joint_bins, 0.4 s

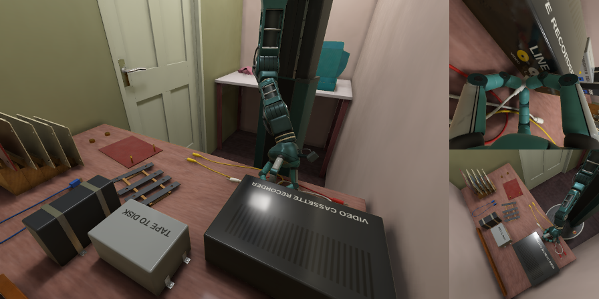R joints -44 -8 84 27 -38 61, 383 258 34, 75 18 -64, 50 -78 37, 11, tips 0 -14 135, 11 6 135, -12 7 135. Torso joints 812. Base. Camera 792 462 438, -62 -59 -52, -70 72 1

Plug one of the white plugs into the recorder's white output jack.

127 127 131 126 130 128 0 128 129 128 125 127 126 130 126 127 128 128 128 128
